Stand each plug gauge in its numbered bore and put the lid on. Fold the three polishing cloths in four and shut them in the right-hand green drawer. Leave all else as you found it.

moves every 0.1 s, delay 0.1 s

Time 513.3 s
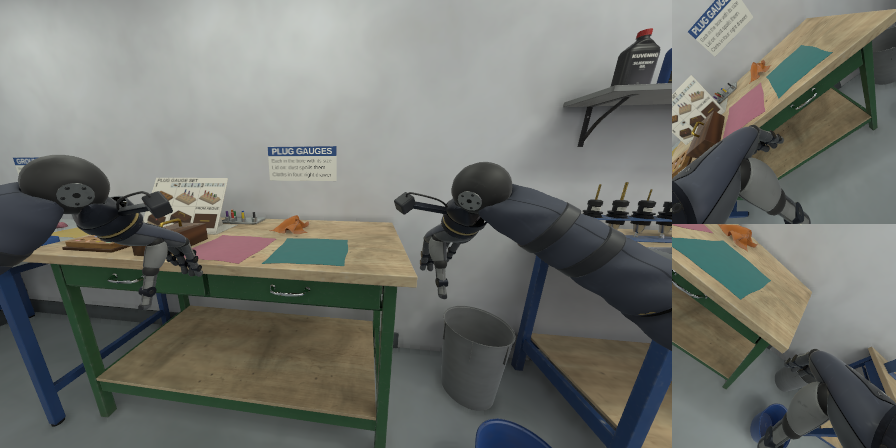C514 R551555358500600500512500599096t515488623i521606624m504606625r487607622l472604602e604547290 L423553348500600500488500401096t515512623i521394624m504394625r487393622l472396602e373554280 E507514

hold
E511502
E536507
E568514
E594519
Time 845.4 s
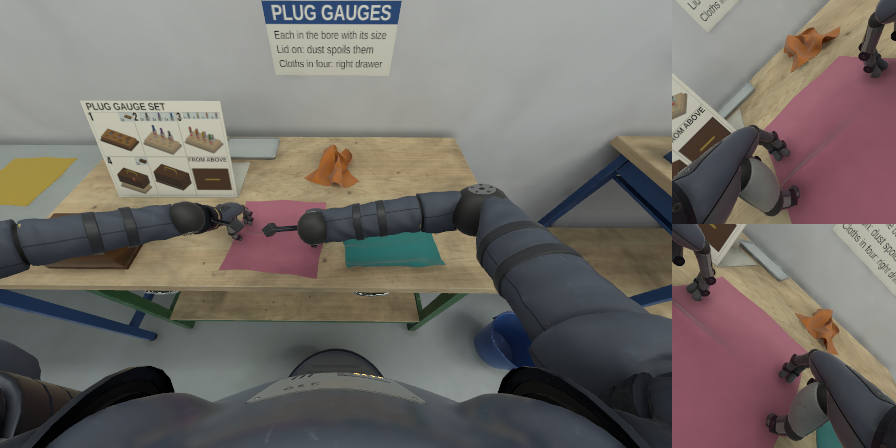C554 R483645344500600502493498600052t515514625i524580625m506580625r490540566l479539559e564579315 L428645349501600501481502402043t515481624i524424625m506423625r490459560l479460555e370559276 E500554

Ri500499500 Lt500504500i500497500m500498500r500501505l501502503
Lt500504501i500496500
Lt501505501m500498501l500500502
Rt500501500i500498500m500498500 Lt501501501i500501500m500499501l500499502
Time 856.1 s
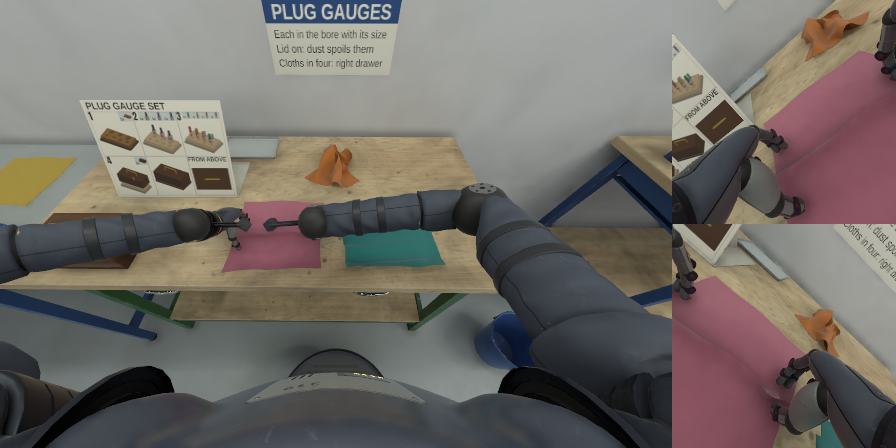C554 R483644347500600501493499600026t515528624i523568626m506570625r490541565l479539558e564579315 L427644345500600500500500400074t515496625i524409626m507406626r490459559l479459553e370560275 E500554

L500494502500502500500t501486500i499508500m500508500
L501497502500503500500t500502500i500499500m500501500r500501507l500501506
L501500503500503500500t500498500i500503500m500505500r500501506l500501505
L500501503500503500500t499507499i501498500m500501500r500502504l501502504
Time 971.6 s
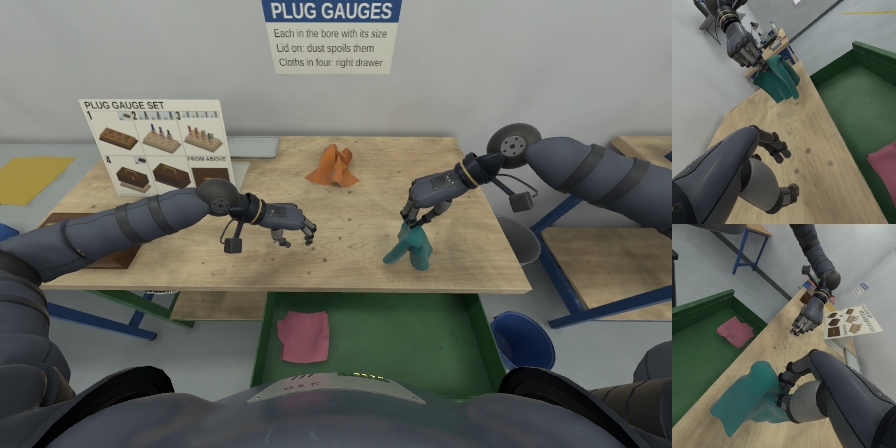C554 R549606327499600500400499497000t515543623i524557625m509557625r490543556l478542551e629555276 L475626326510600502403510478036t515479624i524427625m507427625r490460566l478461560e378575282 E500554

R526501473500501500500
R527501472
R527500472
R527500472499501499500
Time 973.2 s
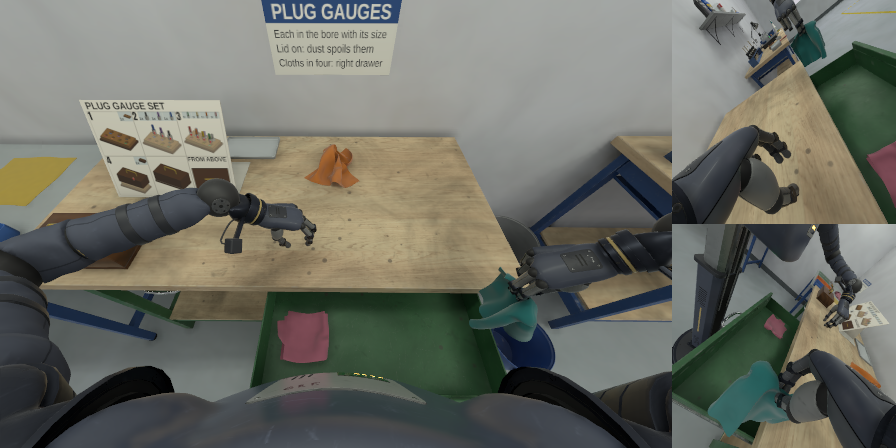C554 R597613288501600501400501501000t515543623i524557625m509557625r490543556l478542551e636546217 L475626327510600502403510478036t515479624i524427625m507427625r490460566l478461560e378575282 E500554

R531511493
R531512493500500498500
R531512493
R531512493
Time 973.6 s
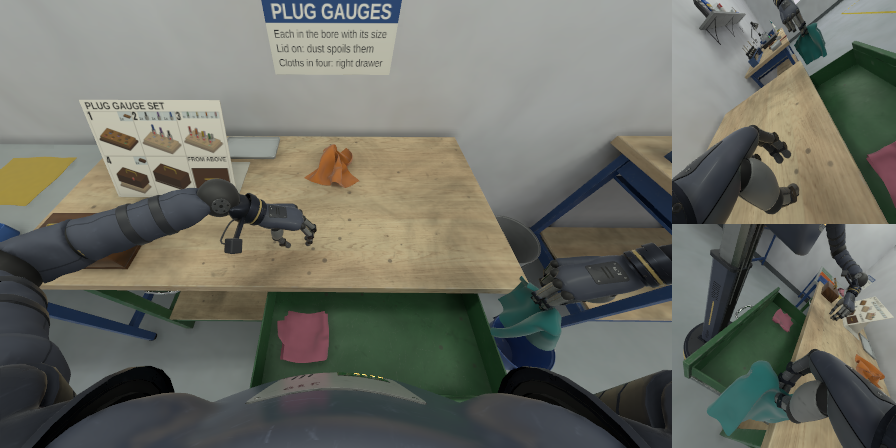C554 R611618284503600500400503501000t515543623i524557625m509557625r490543556l478542551e635545214 L475626327510600502403510478036t515479624i524427625m507427625r490460566l478461560e378575282 E500554

R529513494500500498500
R525514496500500496500
R521514497500500496500
R519515498500500495500
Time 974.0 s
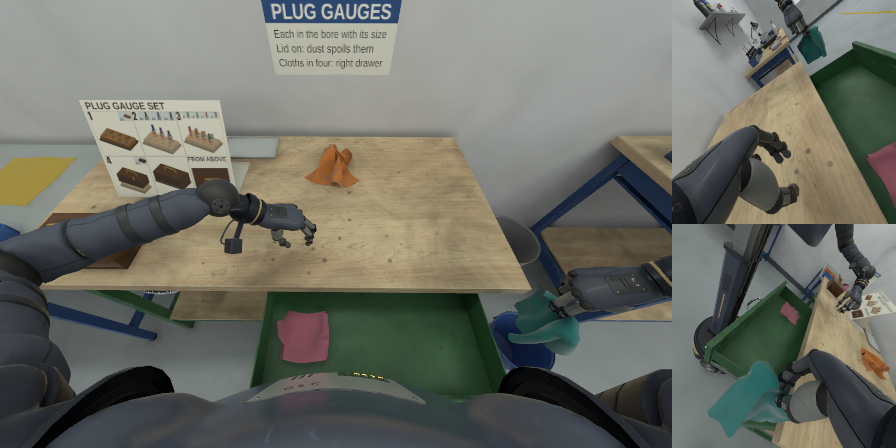C554 R623623282507600500400507501000t515543623i524557625m509557625r490543556l478542551e635545214 L475626327510600502403510478036t515479624i524427625m507427625r490460566l478461560e378575282 E500554

R517517499500500494500
R514519499499500494500e502506505
R511521499500500495500e502504507
R506522499500499495500e502502507
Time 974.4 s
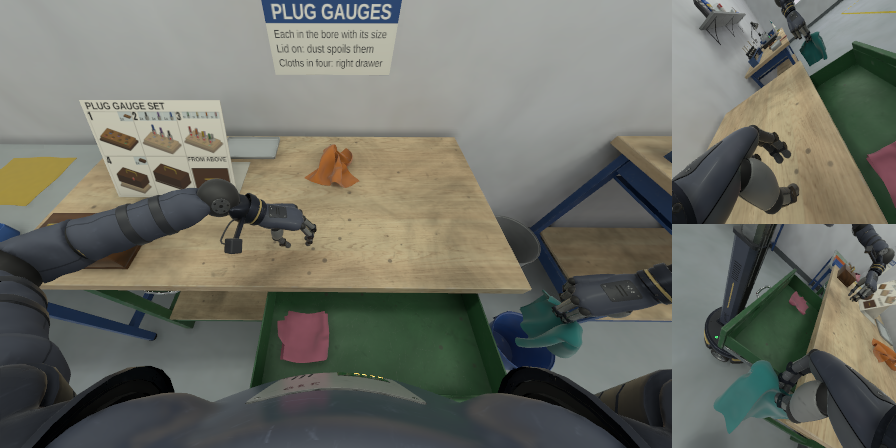C554 R630631282514599500401514502000t515543623i524557625m509557625r490543556l478542551e636546216 L475626327510600502403510478036t515479624i524427625m507427625r490460566l478461560e378575282 E500554

R503522499500500494500
R500521500500500494500
R498521499500500495500
R498517499500500496500
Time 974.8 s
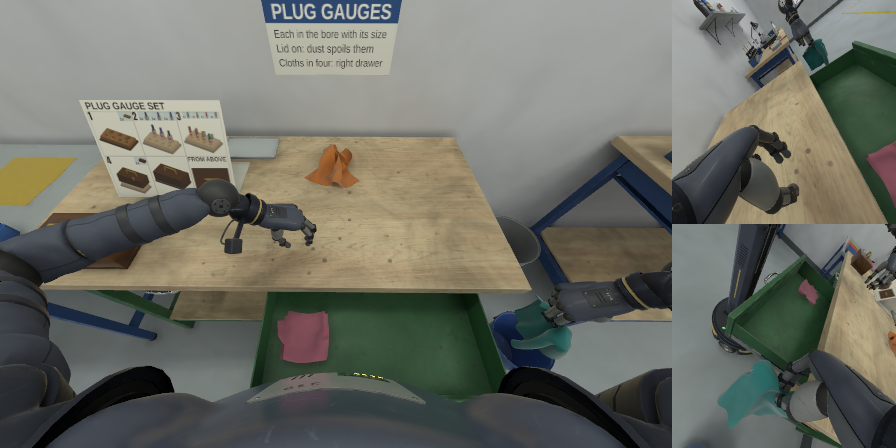C554 R631641281522598499402522501000t515543623i524557625m509557625r490543556l478542551e636547219 L475626327510600502403510478036t515479624i524427625m507427625r490460566l478461560e378575282 E500554

R499510500
R500505499
hold
hold
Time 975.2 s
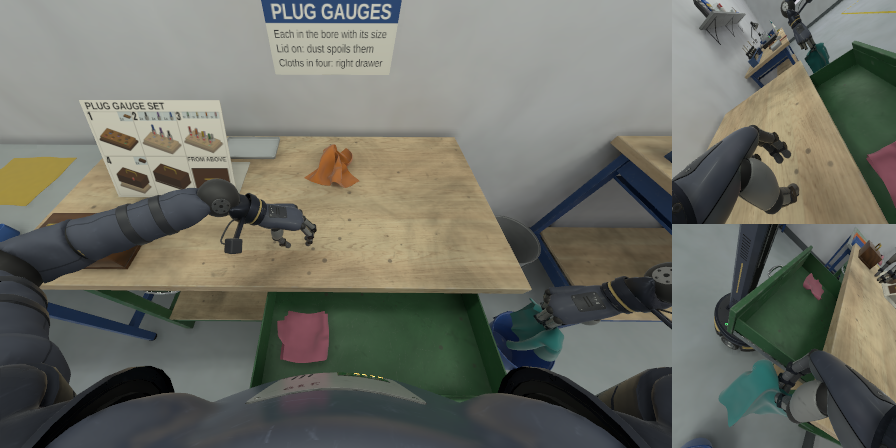C554 R631645281524597500403524501000t515543623i524557625m509557625r490543556l478542551e637547221 L475626327510600502403510478036t515479624i524427625m507427625r490460566l478461560e378575282 E500554

hold
hold
hold
hold
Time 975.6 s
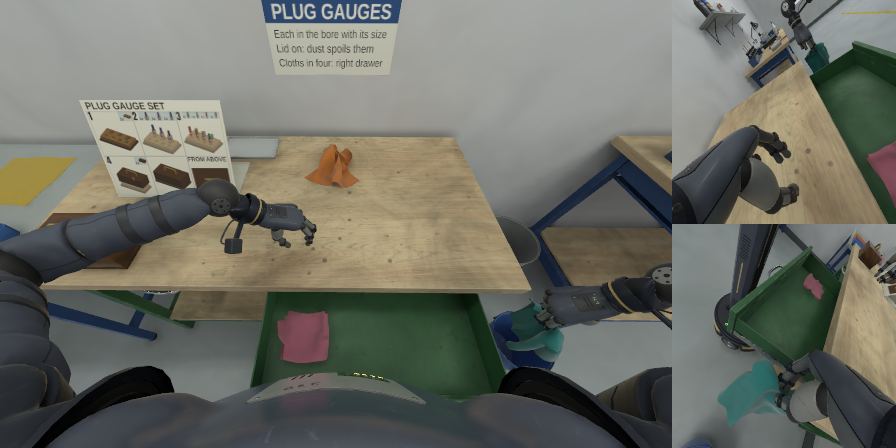C554 R631645281524597500403524501000t515543623i524557625m509557625r490543556l478542551e637547221 L475626327510600502403510478036t515479624i524427625m507427625r490460566l478461560e378575282 E500554

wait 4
R497500499501499499500
R495500498501497498500
R490501496500494498500
R486501494500492497500
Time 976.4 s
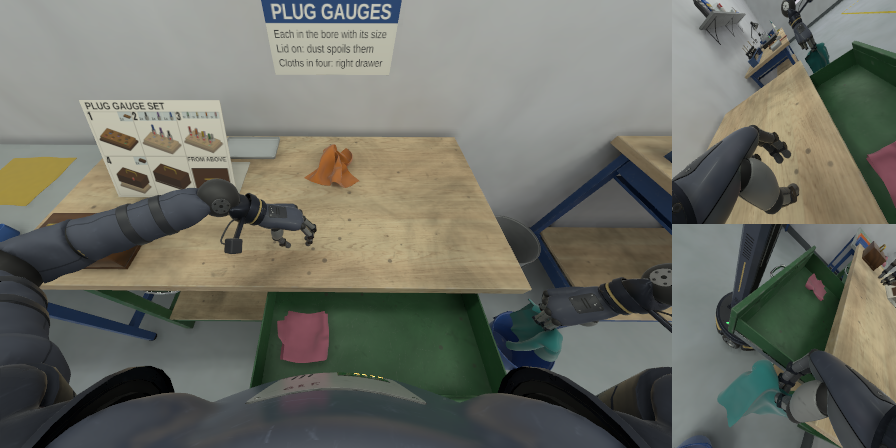C554 R630645281526597501403526498000t515543623i524557625m509557625r490543556l478542551e637547221 L475626327510600502403510478036t515479624i524427625m507427625r490460566l478461560e378575282 E500554

R482501493500490497500
R480501492501488496500
R480502493500489496500
R481502496500492497500
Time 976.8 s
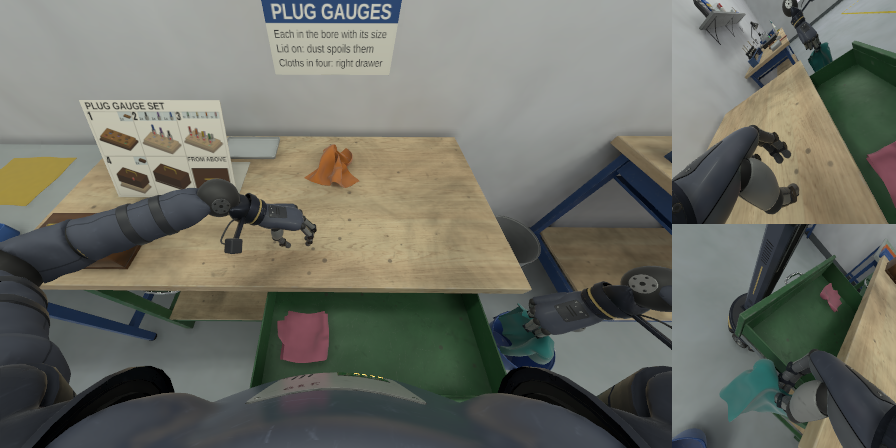C554 R622646278531595506406531484000t515543623i524557625m509557625r490543556l478542551e637546220 L475626327510600502403510478036t515479624i524427625m507427625r490460566l478461560e378575282 E500554

R481502499501496497500
R480503501501500497500
R479503504500502497500
R479503505501502497500
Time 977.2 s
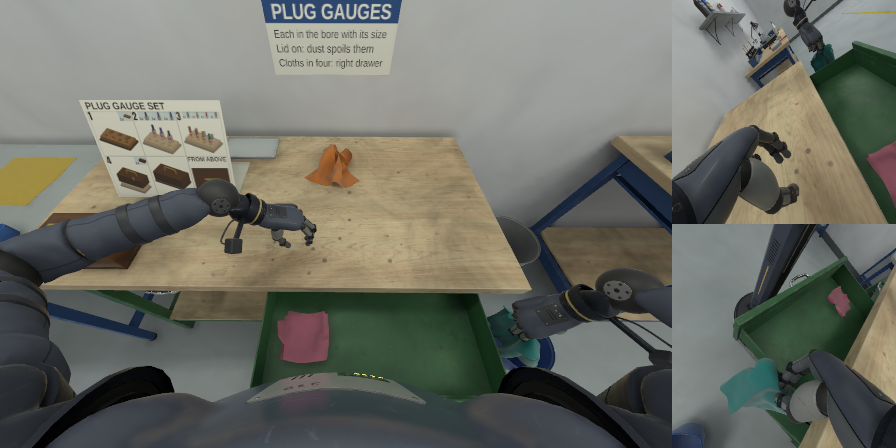C554 R614647278535593508409536480000t515543623i524557625m509557625r490543556l478542551e637545222 L475626327510600502403510478036t515479624i524427625m507427625r490460566l478461560e378575282 E500554

R480503505501502496500
R480505505501502496500
R480506505501502496500
R480508503501503496500
